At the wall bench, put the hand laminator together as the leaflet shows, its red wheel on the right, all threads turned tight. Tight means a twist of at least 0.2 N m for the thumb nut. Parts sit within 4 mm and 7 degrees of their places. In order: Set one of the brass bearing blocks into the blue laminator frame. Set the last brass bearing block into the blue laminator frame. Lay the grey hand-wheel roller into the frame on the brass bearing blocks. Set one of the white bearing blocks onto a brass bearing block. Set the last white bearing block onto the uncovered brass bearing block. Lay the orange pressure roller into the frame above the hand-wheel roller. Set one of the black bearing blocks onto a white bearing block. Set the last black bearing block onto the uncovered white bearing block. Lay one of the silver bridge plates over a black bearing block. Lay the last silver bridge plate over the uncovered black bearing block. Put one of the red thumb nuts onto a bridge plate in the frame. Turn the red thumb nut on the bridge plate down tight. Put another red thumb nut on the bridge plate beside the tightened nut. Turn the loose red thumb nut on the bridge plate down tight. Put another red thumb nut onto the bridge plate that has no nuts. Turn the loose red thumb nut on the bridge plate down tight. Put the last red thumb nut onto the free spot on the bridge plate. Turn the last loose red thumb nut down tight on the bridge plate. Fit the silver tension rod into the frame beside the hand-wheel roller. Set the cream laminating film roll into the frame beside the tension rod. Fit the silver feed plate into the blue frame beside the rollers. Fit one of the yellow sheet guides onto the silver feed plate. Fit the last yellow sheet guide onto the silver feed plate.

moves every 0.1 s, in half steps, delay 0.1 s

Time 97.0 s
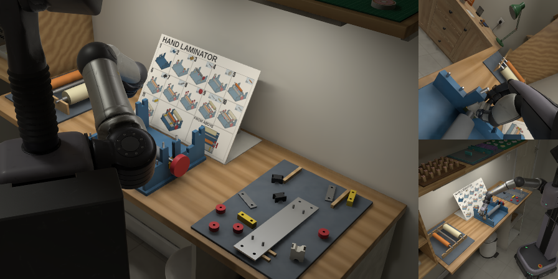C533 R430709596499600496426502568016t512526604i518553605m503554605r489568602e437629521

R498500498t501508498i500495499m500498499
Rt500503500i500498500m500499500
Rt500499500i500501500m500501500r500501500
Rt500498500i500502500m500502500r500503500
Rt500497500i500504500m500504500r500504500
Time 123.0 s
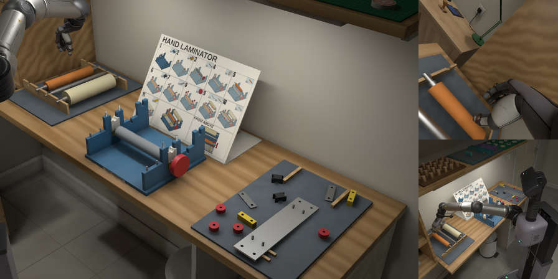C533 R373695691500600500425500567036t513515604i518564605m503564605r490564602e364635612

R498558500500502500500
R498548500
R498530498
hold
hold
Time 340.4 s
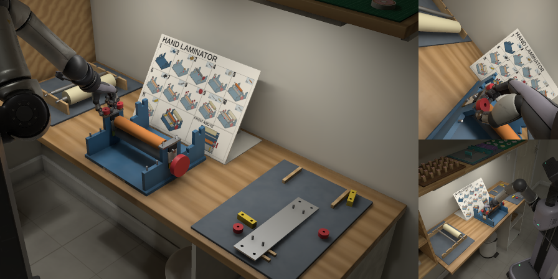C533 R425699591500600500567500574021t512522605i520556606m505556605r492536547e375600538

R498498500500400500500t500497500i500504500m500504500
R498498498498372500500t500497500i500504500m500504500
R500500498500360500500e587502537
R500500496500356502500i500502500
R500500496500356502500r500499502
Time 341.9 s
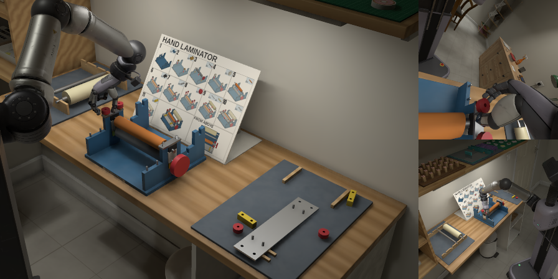C533 R425699591500600500404500473030t512518605i520561606m505561605r492534555e403614557

hold
hold
R500498498500498500500
R498498498
Rt500505500i500495500m500496500
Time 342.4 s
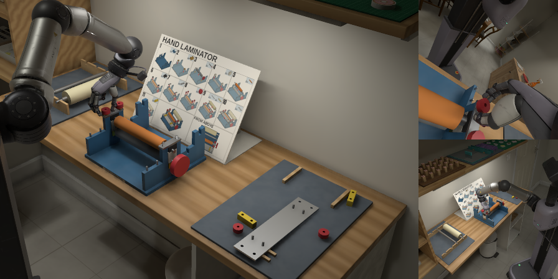C533 R425699591500600500414500450030t512518605i520561606m505561605r492534555e403617558

Rt500506500i500494500m500495500
R498498498500502500500t500506500i500494500m500495500
Rt500501500i500496500m500495500
R498498498500504500500t500503499i500497499m500499500
R500498498500506498500t502518494i499490497m500493497r500500499
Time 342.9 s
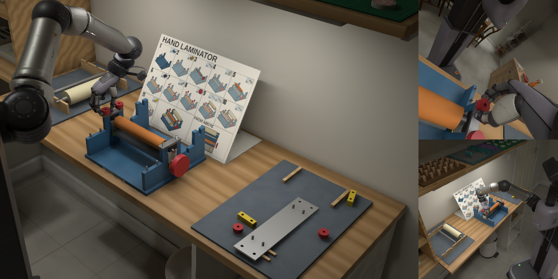C533 R425699591500600500413500450022t512521605i520556606m505556606r492534555e403617558

R500498498500508498500t504533486i498484494m499487493r500500498
R500498498500516500500t506541478i497479491m499482490
R498498498500526500500i496479491m499482491r500500498e511488493
R498498498500546500500r500500498
R498498496502564500500t506538479r500500498
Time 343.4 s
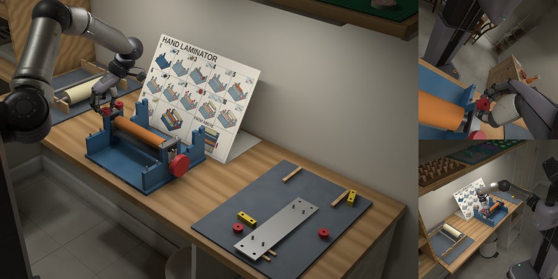C533 R425699591500600500410500457018t512524604i522554605m506555604r492534553e403616558

R498498498502576500500t506537480m498483492r500500498
R498498498500580500500t506536482i498480493m499484493r500500498
R498496498500580500500t506534483i499481493m499485493r500500498
R498498500500576500500t505532485i499482493m500486494r500500498
R498498498500556500500t505531486i498483494m499487494r500501498
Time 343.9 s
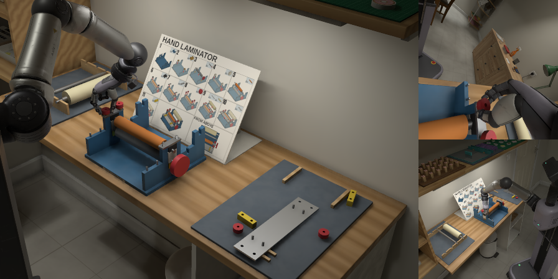C533 R425699591500600500400500502018t512524604i520555606m505555605r492534550e404611555

Rt504529488i496485495
R498498498500514500500t505528488m500488495
Rt505527489i497486495r500501499
Rt505526490m501489496
Rt505527489m501489495
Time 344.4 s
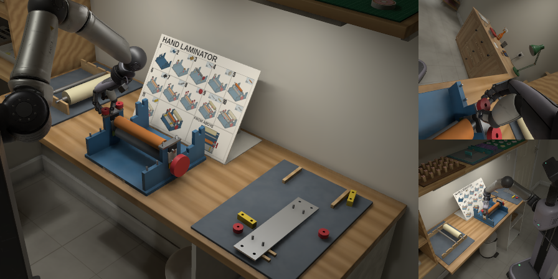C533 R425699591500600500404500527018t512524604i520555606m504555605r492535548e403609553

R496498500500506500500
R496498498500532500500
R496498498500564498500t504528488i497484494m499488495
R496498498500598498500t505529488
R496496498500616498500e461462465
R498498500502616500500
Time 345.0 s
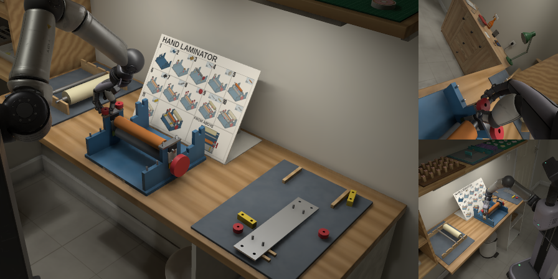C533 R425699591500600500414500550018t511524604i521554605m505554605r492536547e401607551

R498498500502604500500t507530487m500487494
R500498500500584500500
R500498500500568500500
R500498500500544500500
Rt512529488
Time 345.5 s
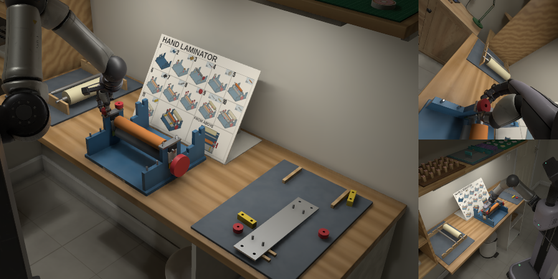C533 R425699591500600500462500593018t507524604i521553605m505555605r492536547e393601546

hold
hold
Rt514529488
R500496500500502498500
hold
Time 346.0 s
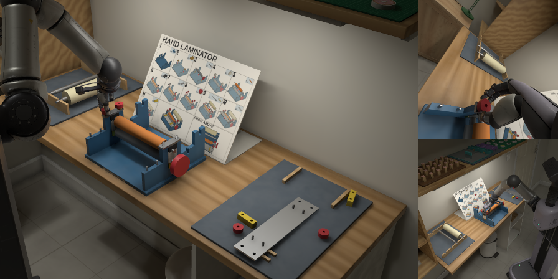C533 R425699591499600500472500596018t507524604i521553605m505556605r492536547e391601545

Rt515529488
R500498500500504500500
R500498500500516500500
R500498500500530500500
R500498500500528500500
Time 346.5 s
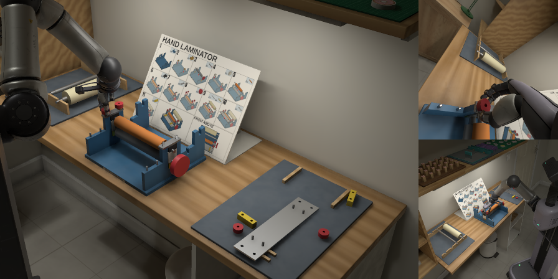C533 R425699591500600500474500597018t509524604i522553605m505555605r492536547e391601545

R500498500500520500500t515530487i496485494
hold
hold
hold
Rt512523491i497488496m499489496
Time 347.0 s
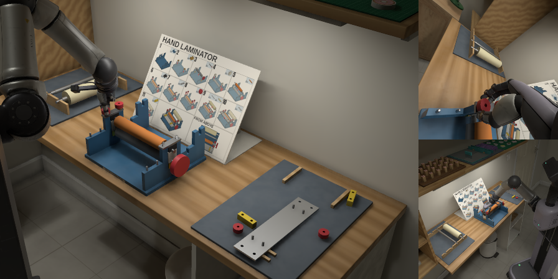C533 R425699591500600500486500599018t509524604i521553605m505555605r492536547e388601544

Rt505508498i499496499m500496499
Rt500499500i500501500m500501500
Rt500498500i500502500m500502500
R498498498t501497500i500503500m500504500
Rt501497500i500504500m500504500
Rt503494500i499506500m500505500r500499504
Rt503496500m500502500r500498505
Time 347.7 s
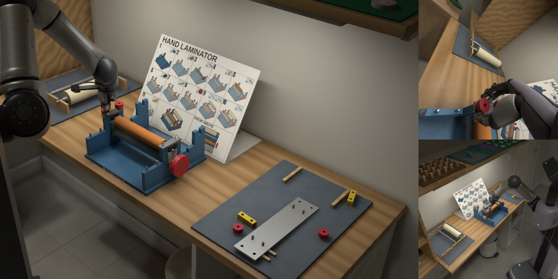C533 R425699591500600500486500599026t509520604i522557605m505559605r492536547e388601544

Rt502498500i498503500m500501500r500498505
Rt501500500r500499504
Ri499500500r500500503
R498496498
Rr500500502
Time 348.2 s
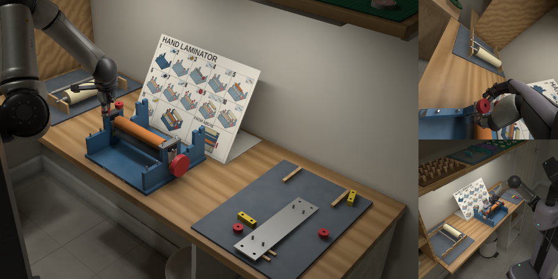C533 R425699591500600500486500599033t512516604i520562605m505561605r492533554e388601544

hold
hold
hold
R498480500
R500458498
R512426495500502498500
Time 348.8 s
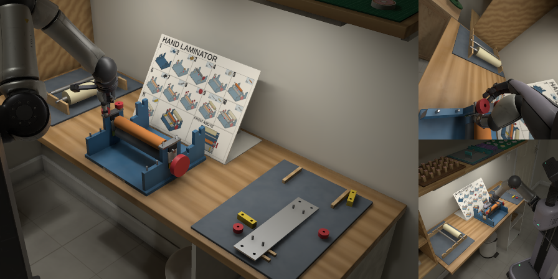C533 R425699591500600500486500599033t512516604i520562605m505561605r492533556e388600544

R531408490500506498500
R567420481500514500500
R600448472500520500500
R624480466500526500500
R636502465500528500500
